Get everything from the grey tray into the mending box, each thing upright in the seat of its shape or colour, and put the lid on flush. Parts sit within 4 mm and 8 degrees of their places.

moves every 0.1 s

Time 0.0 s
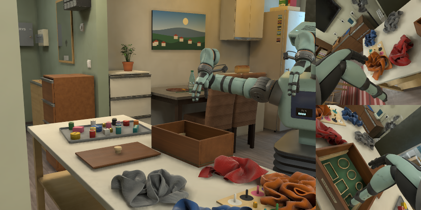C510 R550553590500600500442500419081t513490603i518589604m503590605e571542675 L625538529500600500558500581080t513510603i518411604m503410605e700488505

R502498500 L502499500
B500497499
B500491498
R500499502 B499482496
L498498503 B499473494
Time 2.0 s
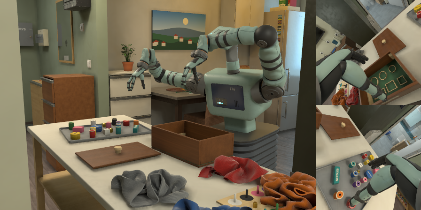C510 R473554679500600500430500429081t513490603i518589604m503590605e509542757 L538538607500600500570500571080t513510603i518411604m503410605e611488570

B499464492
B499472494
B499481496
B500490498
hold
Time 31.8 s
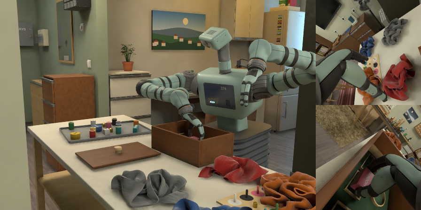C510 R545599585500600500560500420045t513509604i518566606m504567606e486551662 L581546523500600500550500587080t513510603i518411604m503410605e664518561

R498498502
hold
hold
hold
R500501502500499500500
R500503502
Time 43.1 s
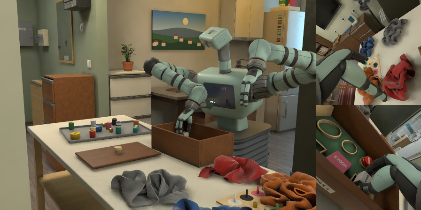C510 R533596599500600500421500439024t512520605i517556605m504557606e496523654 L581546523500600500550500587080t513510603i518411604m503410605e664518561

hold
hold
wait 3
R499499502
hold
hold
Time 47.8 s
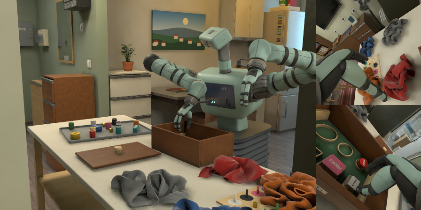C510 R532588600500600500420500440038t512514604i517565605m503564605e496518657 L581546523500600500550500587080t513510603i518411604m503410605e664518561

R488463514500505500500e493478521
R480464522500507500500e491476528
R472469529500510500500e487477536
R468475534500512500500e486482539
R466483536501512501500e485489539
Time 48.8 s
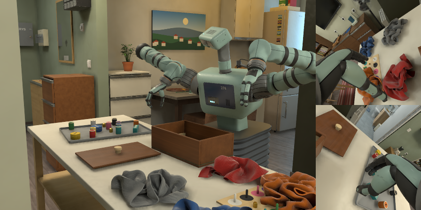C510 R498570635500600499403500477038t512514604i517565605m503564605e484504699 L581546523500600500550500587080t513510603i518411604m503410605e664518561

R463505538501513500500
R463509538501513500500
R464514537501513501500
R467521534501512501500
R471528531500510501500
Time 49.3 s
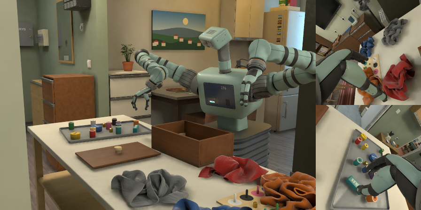C510 R480578654501600500400501500038t512514604i517565605m503564605e481512721 L581546523500600500550500587080t513510603i518411604m503410605e664518561

R478535524500508501500
R485538516500506500500
R492531509
R498521504500501501500
R501510502
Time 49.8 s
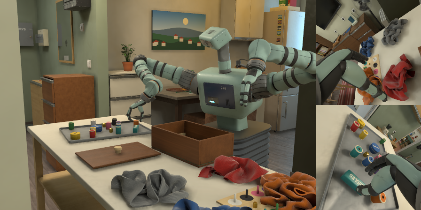C510 R474595660500600500400500507038t512514604i517565605m503564605e478520724 L581546523500600500550500587080t513510603i518411604m503410605e664518561

hold
R500498501500500500500
R500498501
R500499501
R500502500
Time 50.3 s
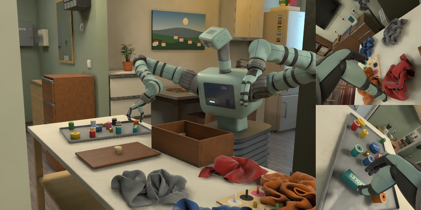C510 R474595660500600500400500507038t512514604i517565605m503564605e478521724 L581546523500600500550500587080t513510603i518411604m503410605e664518561

R500506500
R500510501
R500512501
R501512501
R501511501t500504500i500497500m500498500
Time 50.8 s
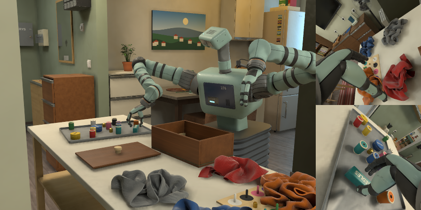C510 R474601660500600500400500507038t512514604i517565605m503564605e476523722 L581546523500600500550500587080t513510603i518411604m503410605e664518561

R501508501t500506500i500495500m500495500
R501505501i500495500
R500502501500500500500t500505500i500495500m500495500
Rt500504500i500495500m500495500
Rt500504500i500495500m500495500
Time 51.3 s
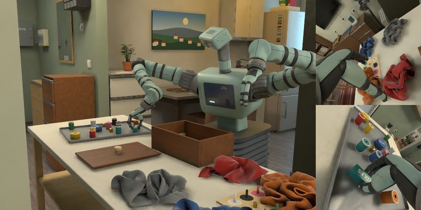C510 R473604660500600500400500507023t512521605i517557605m504557605e476525721 L581546523500600500550500587080t513510603i518411604m503410605e664518561

R501498501t500504500i500495500m500495500
Rt500504500i500495500m500495500
Rt500501500i500499500m500499500
Rt501507498i500496498m500499499
Rt501514496i500492497m500497498
Rt502517495i500490497m500495498
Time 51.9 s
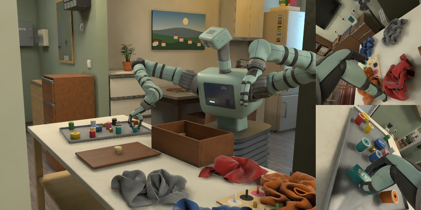C510 R474604660500600500400500507018t513523604i517554605m503554605e476525721 L581546523500600500550500587080t513510603i518411604m503410605e664518561

R501499500
Ri500489497m500494498
hold
hold
R501490501
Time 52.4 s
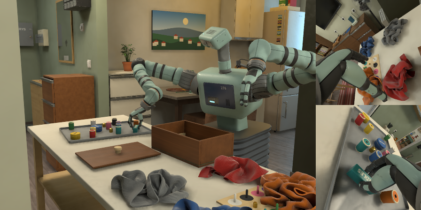C510 R474604660500600500400500507017t513524604i518553605m503554605e476525720 L581546523500600500550500587080t513510603i518411604m503410605e664518561

R503480499
R507468494500499500500
R512460489501497500500
R519460481501495500500
R526464474500494500500
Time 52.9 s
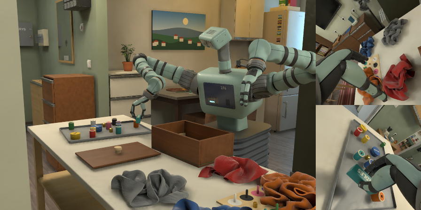C510 R479587654500600500400500502017t513524604i518553605m503554605e478517719 L581545523500600500550500587080t513510603i518411604m503410605e664518561

R530470469500493500500
R533477466500492500500
R535482464500491500500
R536486463500491499500
R537490463499491499500
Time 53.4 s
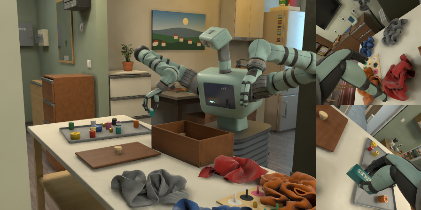C510 R497576635500600501401500487017t513524604i518553605m503554605e482506697 L581546523500600500550500587080t513510603i518411604m503410605e664518561

R537492463499491500500
R536494463499491500500
R536496463499491499500
R536498463499491499500
R537499463499490499500e519507462
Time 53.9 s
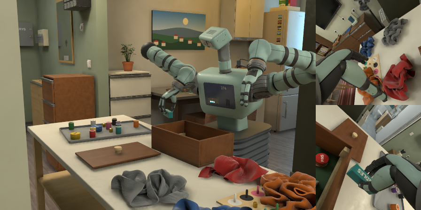C510 R517573613500600501404500471017t513524604i518553605m503554605e493503672 L581546523500600500550500587080t513510603i518411604m503410605e664518561

R536500463499490499500e520513462
R535502463499491500500e521514464
R536503463499491500500e524515465
R536505463499491499500
R535507463498491499500
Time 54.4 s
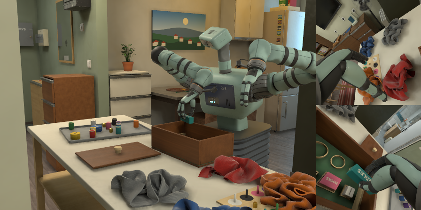C510 R537575592500600502411500455017t513524604i518553605m503554605e507509652 L581546523500600500550500587080t513510603i518411604m503410605e664518561

R535510463498491499500
R533515465498491500500
R531520467498491500500
R526526472498492499500e521538478
R520531478498494499500e517537483
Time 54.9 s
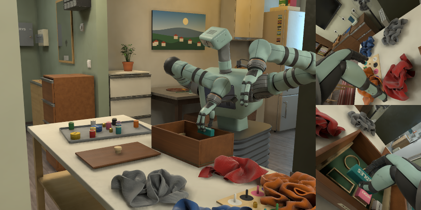C510 R555586572500600501419501441017t513524604i518553605m503554605e522523637 L581546523500600500550500587080t513510603i518411604m503410605e664518561

R511528488e510529490
R504521496e502524495
R500511500499499500500
R499502501
hold
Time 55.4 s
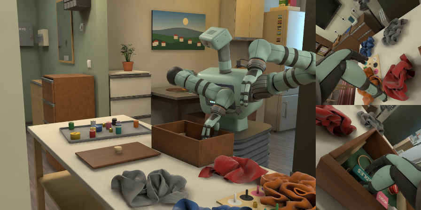C510 R558595568500600500421500438017t513524604i518553605m503554605e525532634 L581546523500600500550500587080t513510603i518411604m503410605e663518561

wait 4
R499498502
hold
hold
hold
R499499501500501500500
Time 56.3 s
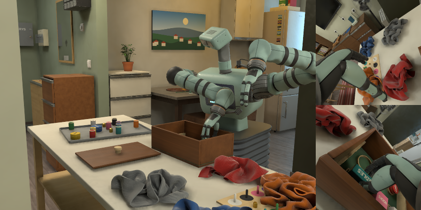C510 R558595568500600500421500438017t513524604i518553605m503554605e525532635 L581546523500600500550500587080t513510603i518411604m503410605e664518561

R498500501
R499502502500501500500
R500503502
R500504502
R500505502
